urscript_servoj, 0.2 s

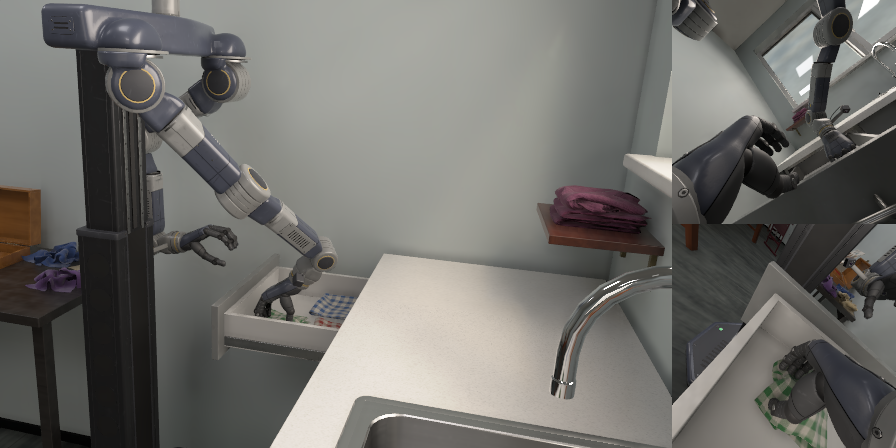R joints -37 45 -72 13 -89 77 40, 271 89 786, 0 0 -100, -100 0 0, 46, tips 15 17 124, 21 77 125, 4 77 126, -12 77 122, -28 80 109. L joints 1 -53 0 55 -3 97 0, 91 184 932, 88 -3 -47, -47 2 -88, 41, tips 15 -19 124, 21 -75 125, 4 -75 125, -13 -76 122, -27 -77 109. Torso joints 772. Base. Camera 749 -1254 1442, -23 94 -25, 97 25 5
servoj([-0.6505, 0.7899, -1.2580, 0.2300, -1.5523, 1.3377, 0.6947]) # right
rq_move(134) # right
set_thumb([0.015, 0.017, 0.124]) # right
set_index([0.021, 0.077, 0.125]) # right
set_middle([0.004, 0.077, 0.126]) # right
set_ring([-0.012, 0.077, 0.122]) # right
set_little([-0.028, 0.080, 0.109]) # right
servoj([0.0184, -0.9314, 0.0044, 0.9580, -0.0554, 1.7000, 0.0053]) # left
rq_move(146) # left
set_thumb([0.015, -0.019, 0.124]) # left
set_index([0.021, -0.075, 0.125]) # left
set_middle([0.004, -0.075, 0.125]) # left
set_ring([-0.013, -0.076, 0.122]) # left
set_little([-0.027, -0.077, 0.109]) # left
set_torso([0.772])
set_base([0.000, 0.000, 0.0000])

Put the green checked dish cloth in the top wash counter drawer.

servoj([-0.6602, 0.7919, -1.2538, 0.2133, -1.5478, 1.3371, 0.6849]) # right
rq_move(133) # right
set_index([0.021, 0.077, 0.126]) # right
set_middle([0.004, 0.077, 0.125]) # right
set_ring([-0.013, 0.077, 0.122]) # right
rq_move(145) # left
set_thumb([0.015, -0.019, 0.125]) # left
set_middle([0.004, -0.076, 0.125]) # left
set_ring([-0.013, -0.075, 0.122]) # left
